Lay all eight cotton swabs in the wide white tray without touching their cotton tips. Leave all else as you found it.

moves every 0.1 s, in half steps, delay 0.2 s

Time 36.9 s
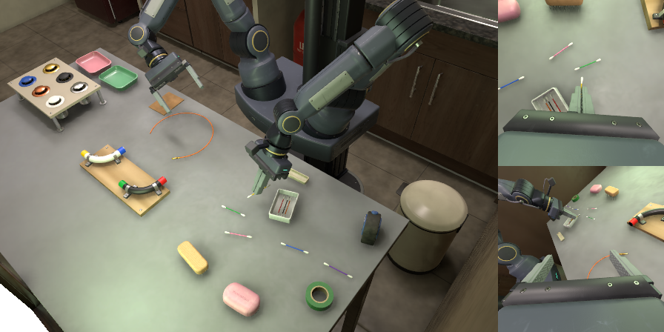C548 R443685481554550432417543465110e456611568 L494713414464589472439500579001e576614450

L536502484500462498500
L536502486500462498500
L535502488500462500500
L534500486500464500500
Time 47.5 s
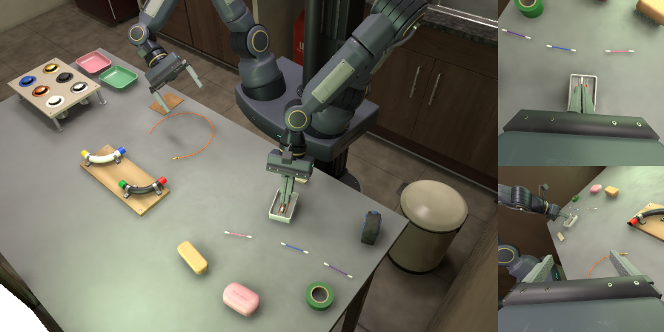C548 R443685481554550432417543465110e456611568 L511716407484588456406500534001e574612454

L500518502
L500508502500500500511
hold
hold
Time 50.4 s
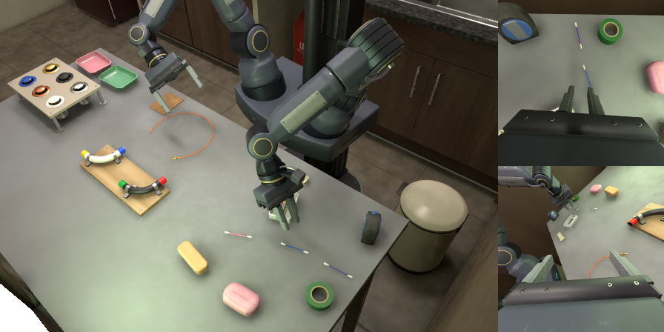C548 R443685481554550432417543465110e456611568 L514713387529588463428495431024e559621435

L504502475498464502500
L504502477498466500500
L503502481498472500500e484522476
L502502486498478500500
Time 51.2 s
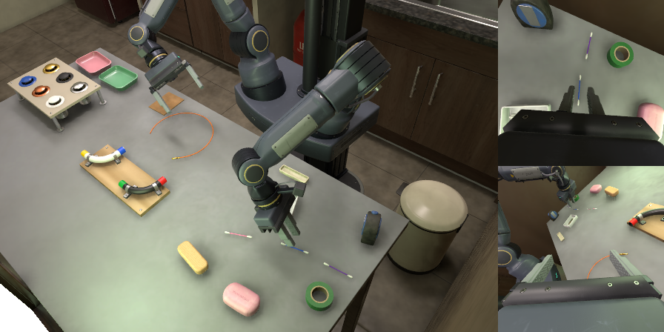C548 R443685481554550432417543465110e456610568 L515714379540588475458493409024e553628428

L508516497500500500490
L514534496
L514542496
L508538499
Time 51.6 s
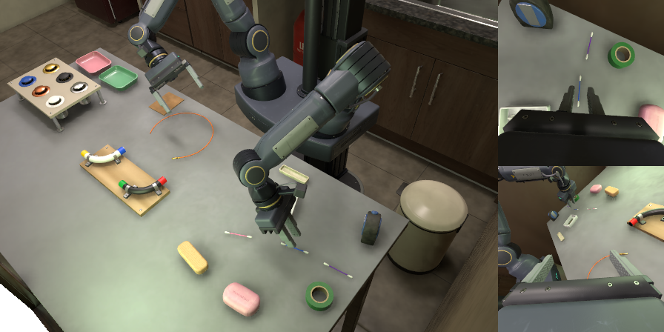C548 R443685481554550432417543465110e456610568 L516716378540588475458493409024e553628428

L504524499
L502512502
hold
hold
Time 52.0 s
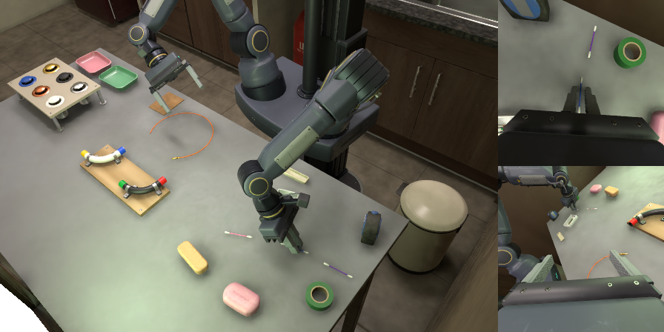C548 R443685481554550432417543465110e456610568 L517723378540588475458493409014e552631426

L500500502500500500486
hold
hold
hold
hold
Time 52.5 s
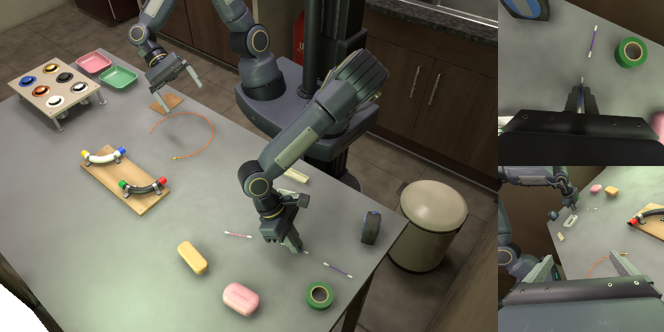C548 R443685481554550432417543465110e456610568 L517723378540588475458493409003e552631425

hold
L500482500500506500500
L500466500500512500500
L500460500500522500500
L500464502500530500500
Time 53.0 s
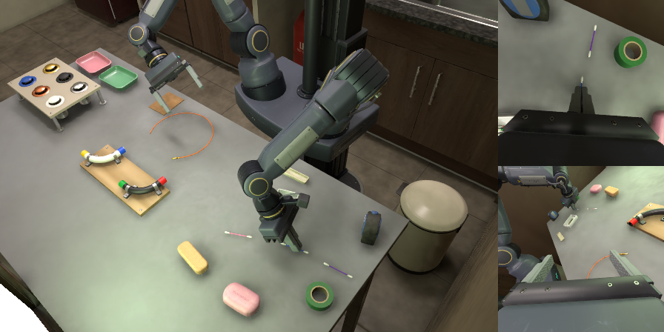C548 R443685481554550432417543465110e456610568 L517721378540588474456494411001e553629427

L499468506502534500500
L496470513502538500500
L495476521500538498500
L494484527500536498500
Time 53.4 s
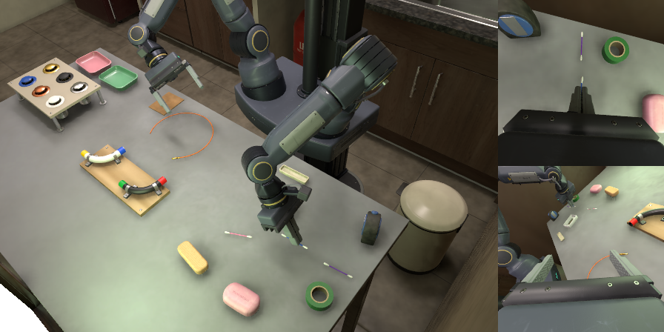C548 R443685481554550432417543465110e456610568 L517714378533588467437495423001e558624432

L493490532502536500500
L493494532502536500500
L493498533502538498500
L491502534502538498500
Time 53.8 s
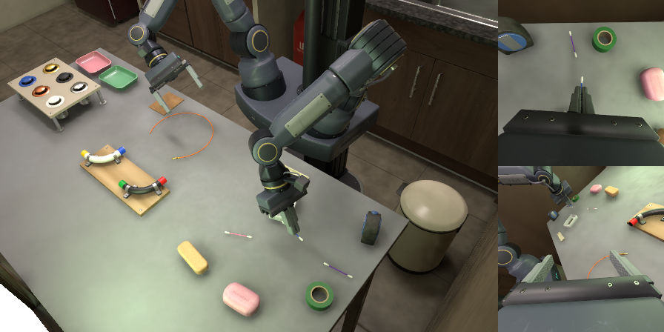C548 R443685481554550432417543465110e456610568 L515711384524588459418495442001e563619438

L493504533500536500500
L491502534500538500500
L492502536502538498500
L491502534502536498500
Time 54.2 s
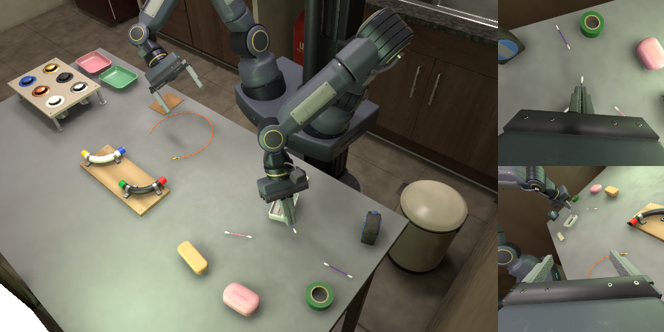C548 R443685481554550432417543465110e456610568 L513712390514588455407497464001e566617442

L493504533500536500500
L493504533500536500500
L492502536500538498500
L491502534500538498500
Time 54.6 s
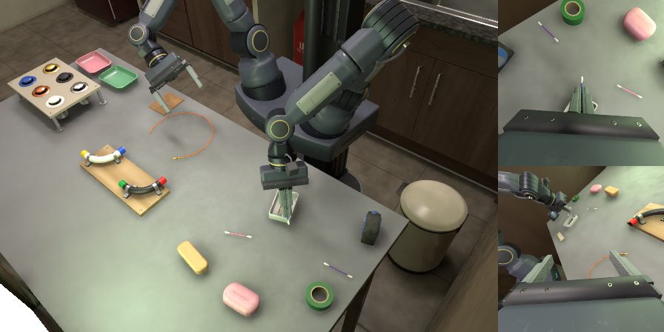C548 R443685481554550432417543465110e456610568 L511713397503588453400498491001e569614447

L493504533500536498500
L493502532500534500500
L494502527500528500500
L495502521500520500500
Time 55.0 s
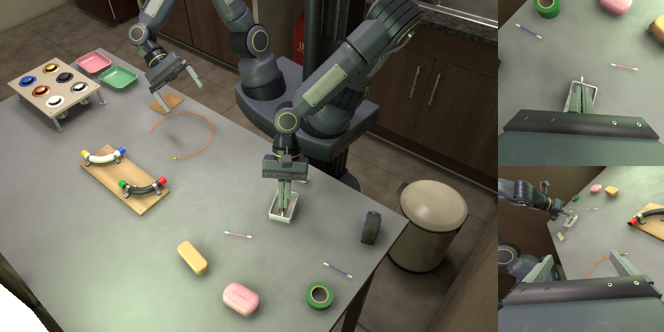C548 R443685481554550432417543465110e456610568 L510713404491588454402499518001e572612452

L498500512500512500500
hold
hold
hold
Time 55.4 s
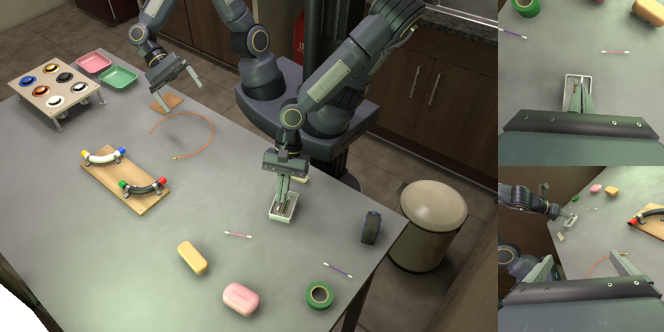C548 R443685481554550432417543465110e456610568 L508714408484588456406500534001e574611455

L500512502
L500524502
L500528502
L501522504
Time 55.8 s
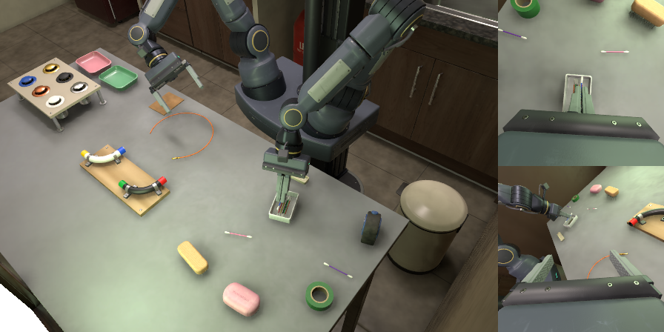C548 R443685481554550432417543465110e456610568 L508716408484588456406500534001e573612453

L502514502
L502508502500500498511
hold
L500498500500500500500
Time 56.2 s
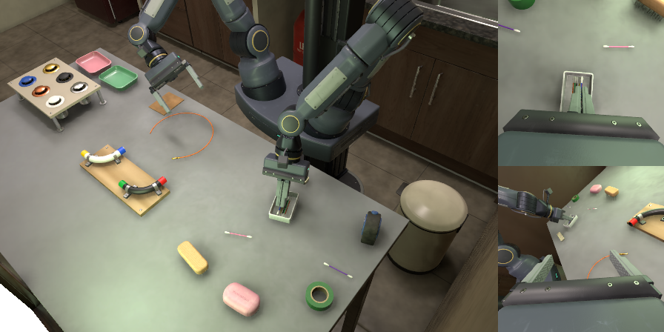C548 R443685481554550432417543465110e456610568 L508720409484588456406499534001e572613450

hold
hold
L502500502
hold
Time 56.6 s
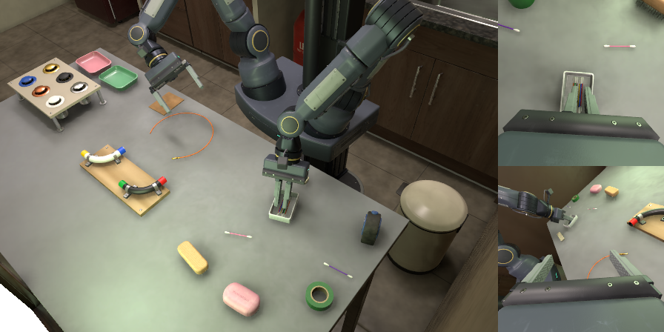C548 R443685481554550432417543465110e456610568 L508720409484588456406500534012e571613449

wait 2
L500482502500504500500
L498466500500512500512
L496462499500522500500
L491470495500530500500
L484476490500536500500
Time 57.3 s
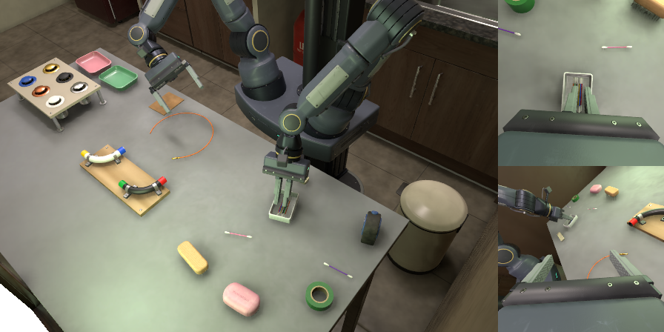C548 R443685481554550432417543465110e456610568 L508717409482588457407500538012e573612453

L477482485500536500500
L473488484498536502500
L473492482498538502500
L475496484500538500500e507518468
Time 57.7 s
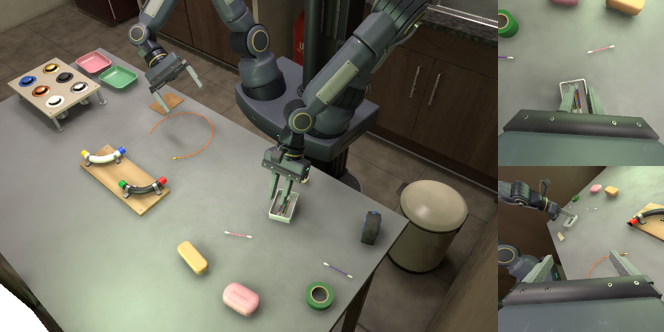C548 R443685481554550432417543465110e456610568 L505712406473589462419500559024e575611456

L473500484500538500500
L473502484498538500500
L473502482498538500500
L475502484500538500500
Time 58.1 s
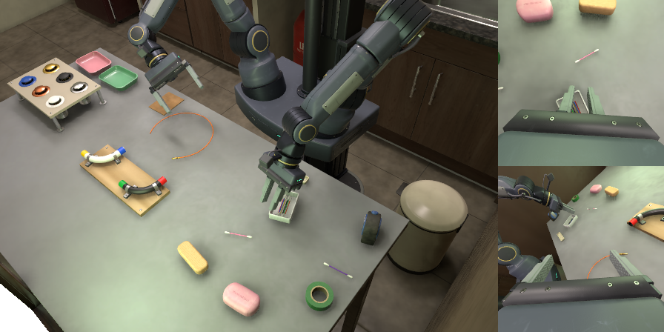C548 R443685481554550432417543465110e456611568 L498711402462588472441500581024e577615448

L475504484500538500500
L475504484500538500500
L473502484500538502500
L475502484500536502500
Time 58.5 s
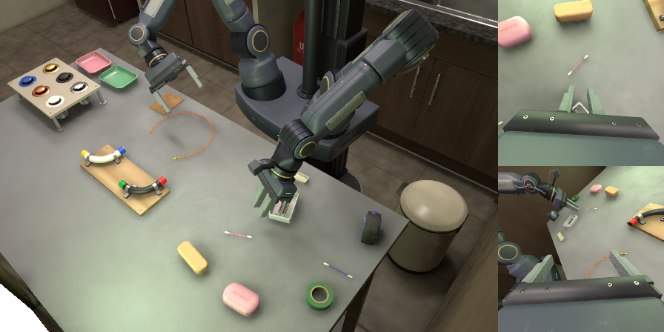C548 R443685481554550432417542465110e456611568 L493712399456588482462500592024e579621440

L475502484498538500500
L475502484498538500500
L475502484500536500500
L475504484500536500500
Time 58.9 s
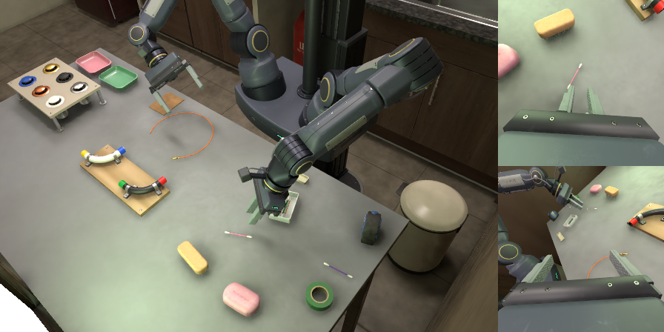C548 R443685481554550432417542465110e456611568 L487713395453588495489500599024e580631429

L475502486500534500500
L480502489500528500500
L487500492500522500500
L491498497
